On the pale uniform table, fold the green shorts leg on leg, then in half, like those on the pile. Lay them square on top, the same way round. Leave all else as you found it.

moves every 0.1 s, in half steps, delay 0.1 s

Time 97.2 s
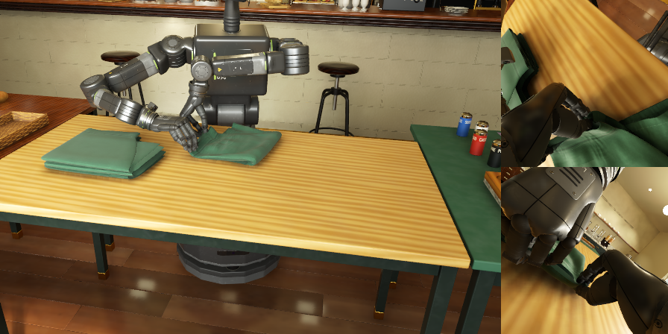C525 R459629568556582486580443481001t516537625i522554627m507552627r488547622l472549609e367605638 L465629598543590490587456479000t514462625i522451625m505451625r487453622l472451609e540569608

L500500502
hold
hold
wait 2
L500498502498500502500
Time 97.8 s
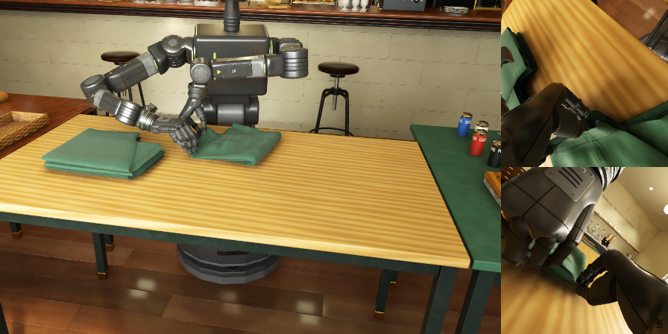C525 R459630568555582486580443480001t516537625i522554627m507552627r488547622l472549609e367605638 L464630598543590490587456479000t514462625i522451625m505451625r487453622l472451609e540570608

R500496502500498502500t502526489i498485494m498491495r500502500l499503500 L498496502t503474488i498513494m500504497r500497500l500497500
R498494502t500510496i499498498m498502498r500507500l499510501 L498496502501500504500t502491496i499499499m499494500r500493500l499490501
R496494503t499494499i499510500m498509498r500516500l499517501 L496494503t501507499i498486500m499490500r499484500l499484501
R494492503500500502500t500489500i499512500m500509498r500513500l500516500 L495494505501500504500t500512500i496482500m500486500r500487500l500484500
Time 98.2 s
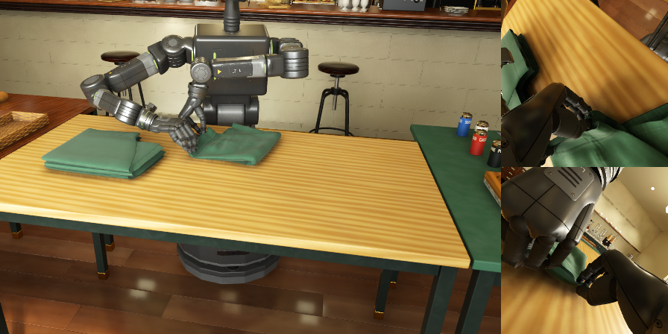C525 R458630568555583487581444481004t515537624i522557626m504557626r488555622l471558610e367604638 L464630598541591490588458479000t514461623i523447625m504444625r487445622l471442610e540570608

R495492505t500488500i499513499m500512499r500507499l501509499 L493494505t501515501i497484500m500488500r501493499l501490499
R497490505501500504500i500506499m500508500r500506500l501505499 L493494505500500502500t500508501i498492500m500493500r501494500l501495499
R497490505t500498500i500501499m500504500r500505500 L491494505501498504500t500502500i499498500r500495500
R493486505501500506500 L489492506501498508500t500499500i500501500
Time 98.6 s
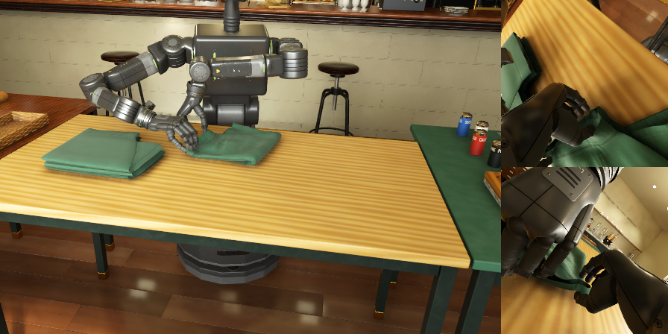C525 R457628568553584487582446481027t515526624i521568625m504567625r488565622l472569609e366603639 L461629599539592491589460479026t515474624i520432625m504433625r488434622l472431609e540570608

R491486507503500510500t500501500m500499500 L486492504501500510500
R489482508504500512500 L480492505501500510500
R487480508502500512500 L479492507501500510500
R487476510502500512500 L479490509503500510500
